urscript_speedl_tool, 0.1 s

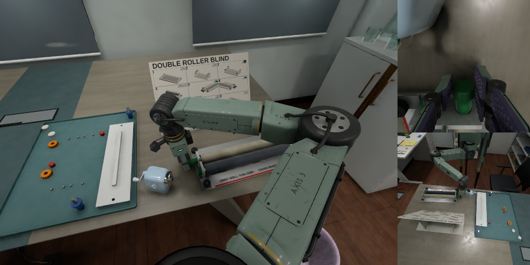R -50 557 413, 15 99 4, -29 0 96, 28. Base. Head 2 45. Camera 1343, 0 70 71, 100 0 0

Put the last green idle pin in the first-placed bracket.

speedl(in_tool([-0.019, -0.008, 0.003, 0.00, 0.00, 0.00]), a=5)
rq_move(253)
set_base([0.000, 0.000, 0.00])
set_head([0.00, 0.00])
